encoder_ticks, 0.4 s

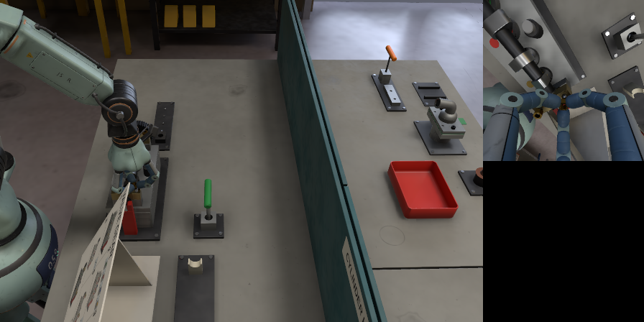R joints -8 -3 132 -1 44 73, 306 45 150, 0 0 -100, 45 -89 0, 9, tips 0 -13 132, 11 6 132, -11 6 132. Torso joints 285. Base. Camera 497 -758 977, 6 73 -68, 100 -6 3
1954,2011,3548,2032,2552,2875,9,0,-13,132,11,6,132,-11,6,132,285,0,0,2048

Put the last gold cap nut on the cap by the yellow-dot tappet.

1955,2021,3550,2030,2540,2875,0,0,-11,130,8,4,130,-7,4,129,285,0,0,2048
